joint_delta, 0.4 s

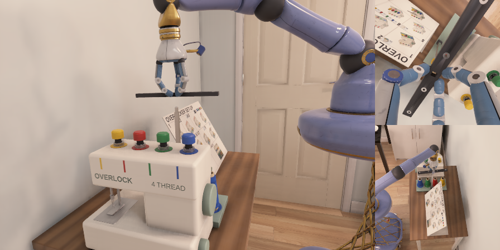R joints -11 54 40 50 -34 87 -54, 596 259 355, -2 -6 -100, -7 100 -6, 20, tips 0 -23 147, 12 10 144, -11 10 144. Torso joints 593. Base. Camera 326 901 414, 33 -91 -23, -94 -33 -4

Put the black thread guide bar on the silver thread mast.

R448558475399489524538485t500512495i496493497m505493497 B500500500
